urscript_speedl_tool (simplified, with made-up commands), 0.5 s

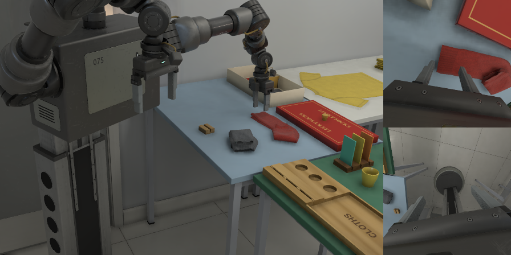R -79 442 1071, 0 100 0, -64 0 -77, 110. L 319 773 1841, 6 99 -9, 54 -11 -84, 58. Base. Camera 822, 1 43 90, 100 -3 0

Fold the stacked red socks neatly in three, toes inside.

right: speedl(in_tool([0.000, 0.000, 0.000, 0.00, 0.00, 0.00]), a=5)
right: rq_move(0)
left: speedl(in_tool([0.000, 0.003, 0.062, 0.00, -0.01, 0.00]), a=5)
left: rq_move(147)
set_base([0.000, 0.000, 0.000])
